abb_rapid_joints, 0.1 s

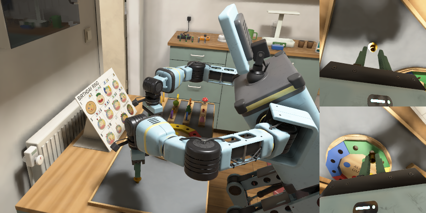R joints 129 9 -91 72 92 -90 17, 592 -16 93, 0 1 -100, 71 -71 -1, 16. L joints 135 48 -103 92 -85 83 -115, 575 296 68, 0 0 -100, 37 -93 0, 33. Torso joints 249. Base. Camera 331 1111 781, 18 -88 -45, -98 -21 3
T_ROB_R: MoveAbsJ [128.8,9.3,-90.7,71.8,92.5,-89.9,17.4], vmax, fine, tool0;
T_ROB_R: g_MoveTo 15.8;
T_ROB_L: MoveAbsJ [134.7,48.4,-103.3,92.4,-84.9,82.9,-115.1], vmax, fine, tool0;
T_ROB_L: g_MoveTo 32.8;
Set_torso [248.8];
Set_base [0.0,0.0,0.0];

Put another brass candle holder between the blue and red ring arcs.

T_ROB_R: MoveAbsJ [128.6,9.3,-90.8,72.5,92.2,-89.7,17.6], vmax, fine, tool0;
T_ROB_R: g_MoveTo 0.4;
T_ROB_L: MoveAbsJ [134.7,48.5,-103.3,92.5,-84.9,82.9,-115.1], vmax, fine, tool0;
Set_base [0.0,0.1,0.0];
